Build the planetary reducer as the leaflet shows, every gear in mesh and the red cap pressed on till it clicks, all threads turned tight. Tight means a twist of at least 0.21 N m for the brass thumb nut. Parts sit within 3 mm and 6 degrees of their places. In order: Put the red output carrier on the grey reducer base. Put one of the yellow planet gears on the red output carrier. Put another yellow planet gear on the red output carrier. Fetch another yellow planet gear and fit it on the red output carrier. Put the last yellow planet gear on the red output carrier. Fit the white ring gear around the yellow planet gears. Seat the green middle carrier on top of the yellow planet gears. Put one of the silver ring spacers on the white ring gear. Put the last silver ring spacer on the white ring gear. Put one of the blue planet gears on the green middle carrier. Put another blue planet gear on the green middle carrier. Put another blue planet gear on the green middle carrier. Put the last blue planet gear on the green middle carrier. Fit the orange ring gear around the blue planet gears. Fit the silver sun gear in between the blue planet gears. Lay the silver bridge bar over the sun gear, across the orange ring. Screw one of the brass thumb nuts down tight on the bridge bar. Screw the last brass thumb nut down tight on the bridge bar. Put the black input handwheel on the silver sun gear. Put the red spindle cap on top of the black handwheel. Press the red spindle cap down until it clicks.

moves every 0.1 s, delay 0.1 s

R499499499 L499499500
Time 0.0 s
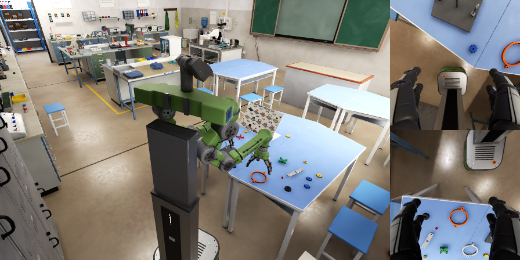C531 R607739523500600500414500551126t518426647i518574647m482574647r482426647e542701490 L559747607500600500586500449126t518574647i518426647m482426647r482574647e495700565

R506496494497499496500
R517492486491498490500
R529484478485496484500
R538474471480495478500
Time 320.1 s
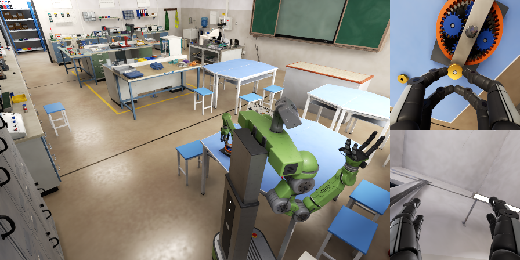C531 R693635449493401490404509472126t518426647i518574647m482574647r482426647e647755449 L571786671500600499441499419023t518519647i518480646m482492643r482506643e593743601

L508499502500559500500t500495499i500506498m500494502r500506502
L509500501500559499500t500496499i500505499m500494502r500506502
L509500499500560499500t500497499i500505499m500495502
L509499497500560500500i500504499r500503501
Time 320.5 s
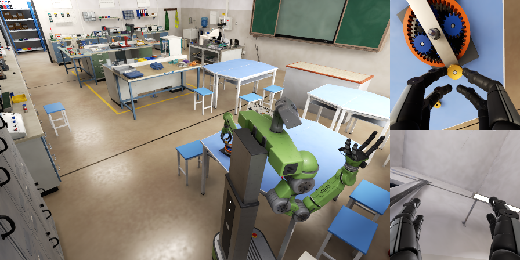C531 R693635450493401490404509472126t518426647i518574647m482574647r482426647e647755449 L574786673500600500400500492024t518519647i518479647m482487645r482512645e595741601

L508499495500559500500t500497499m500497501r500503501
L507500493500559499500
L506500492500560499500m500499500r500501500
L504499491500560500500t500496499i500505499m500501500r500499500
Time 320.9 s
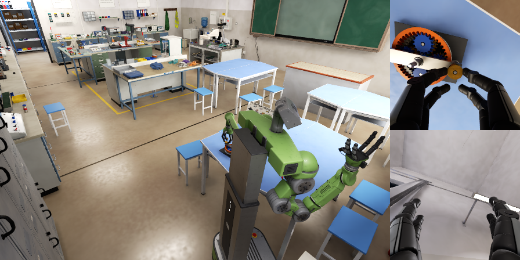C531 R693635450493401490404509472126t518426647i518574647m482574647r482426647e647755449 L578786672500600499430500571025t518520647i518479647m482483646r482515646e597738599

L502499490500559500500t500495498i500507498m500503499r500497499
L500500490500559499500t500494498i500508498m500504499r500496499
L498500490500559499500i500507498
L496499490500560499500r500499500
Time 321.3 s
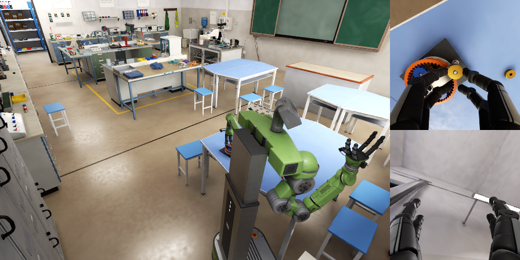C531 R693635449493401490404509472126t518426647i518574647m482574647r482426647e647755449 L579786668500600499509501600024t518520647i518480647m482485646r482513645e598736595

L495499491500560500500m500500499
L493500492500559500500t500495499i500505498m500499500r500501500
L492499494500560499500t500496499m500498500r500502500
L491499495500556499500
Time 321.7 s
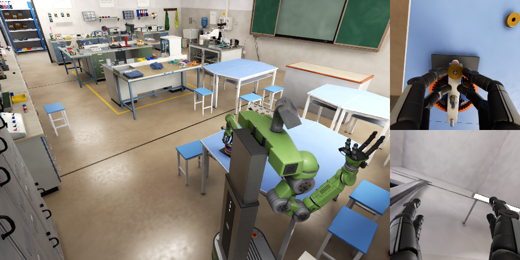C531 R693635449493401490404509472126t518426647i518574647m482574647r482426647e647755449 L577786665500600500582500558024t519520647i518480647m482486645r482512645e598733591

L494499497500536500500r500501500
Lt500494498i499507498m500502500r500498500
Lt500492498i499509498m500504499r500496499
Lr500496499
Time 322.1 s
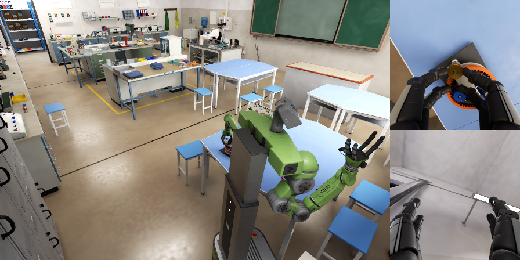C531 R693635450493401490404509472126t518426647i518574647m482574647r482426647e647755449 L575786664500600500600500508024t519520647i518480647m482485645r482513645e597730591

Lt500494498i500507498m500502499r500498499
Lt500498499i500502499m500499500r500501500
L500500499500499500500t500501500i500499500m500497501r500503501
L500500499500498500500t500502500i500499500m500496501r500504501
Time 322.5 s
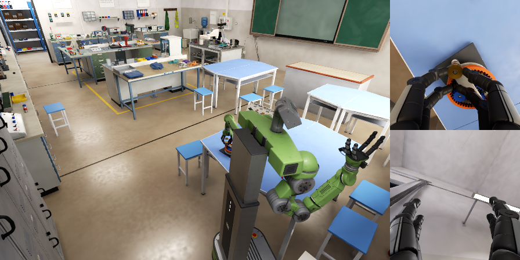C531 R693635449493401490404509472126t518426647i518574647m482574647r482426647e647755449 L575786664500600499600500508025t519520647i518479647m482488644r482511644e597730591

L500499499500493500500t500502500i500498500m500496501r500504501
L503499500500474500500t500503500i500497500m500496501r500504501
L507499502500453500500t500505500i500494500m500493501r500509501
L508500504500442500500i500496500m500492501r500510501
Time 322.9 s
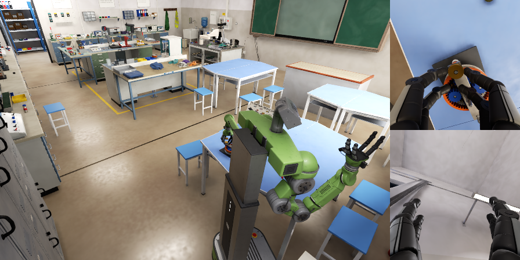C531 R693635449493401490404509472126t518426647i518574647m482574647r482426647e647755449 L576786664500600499594500534031t519524647i518477647m482483646r482515646e597731591

L507499505500440501500m500493501r500509501
L505499506500440501500t499500499m500495500
L504499508500441500500m500497500r500503500
L502499508501440500500
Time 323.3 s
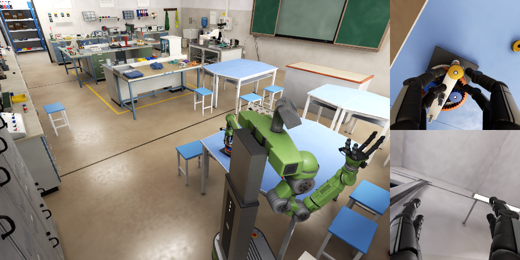C531 R693635449493401490404509472126t518426647i518574647m482574647r482426647e647755449 L579787667500600499535501594037t519526647i518474647m482475646r482525647e598735593

L499499508501440501500
L497499508500440500500
L496499508500440500500
L494499506500440500500
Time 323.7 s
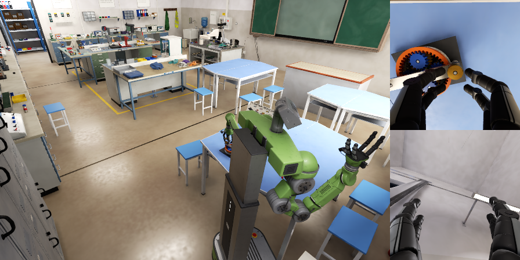C531 R693635449493401490404509472126t518426647i518574647m482574647r482426647e647755449 L578786671500600499450501587037t518526646i518474647m482474646r482526646e597739597

L493499504500440500500
L492499503500441500500
L490499501500441501500
L490499499500440501500
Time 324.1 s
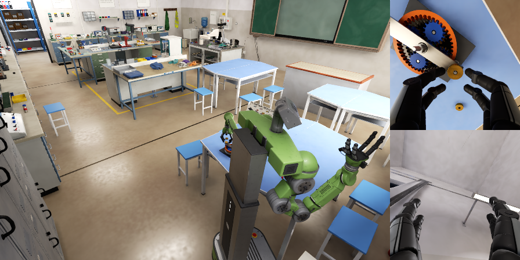C531 R693635449493401490404509472126t518426647i518574647m482574647r482426647e647755449 L576787673500600499402500518037t518526646i518474647m482474646r482526646e595741601

L491499497500440501500
L492499496500440500500
L492499494500440500500
L493499492500440500500
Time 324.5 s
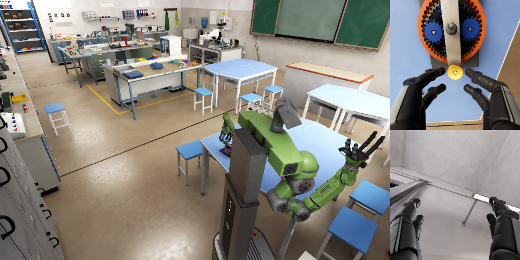C531 R693635449493401490404509472126t518426647i518574647m482574647r482426647e647755449 L572787672500600499423500436037t518526646i518474647m482474646r482526646e593744601

L495499491500441501500
L497499490500441501500
L499499490500440500500e500506494
L502499490500440500500
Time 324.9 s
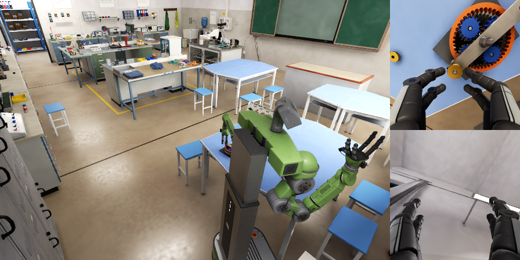C531 R693635449493401490404509472126t518426647i518574647m482574647r482426647e647755449 L570786669500600500499500400037t518526646i518474647m482474646r482526646e593748600

L503500490500441500500
L505500491500441500500
L506499493500444500500
L504499496500464500500
